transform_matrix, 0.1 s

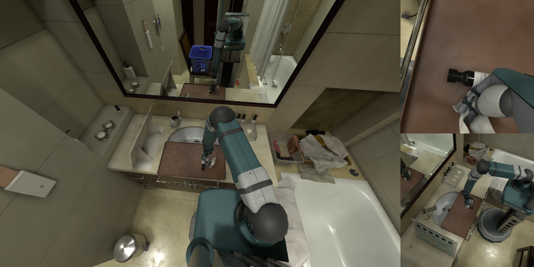R 395 157 806, -40 -58 -71, 29 65 -70, 0, tips 12 71 113, 20 50 122, 5 43 118. Base. Head 8 55. Camera 8 183 1755, 57 8 -82, 14 -99 0
matrix: -0.869 0.292 -0.399 0.395 0.486 0.653 -0.581 0.157 0.091 -0.699 -0.710 0.806; gripper: 0.000; thumb: 0.012 0.071 0.113; index: 0.020 0.050 0.122; middle: 0.005 0.043 0.118
base: 0.000 0.000 0.000
head: 0.140 0.959

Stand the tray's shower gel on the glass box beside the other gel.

matrix: -0.856 0.269 -0.441 0.385 0.503 0.627 -0.595 0.161 0.117 -0.731 -0.672 0.794; thumb: 0.019 0.082 0.107; index: 0.020 0.037 0.115; middle: 0.004 0.046 0.120
head: 0.140 0.957
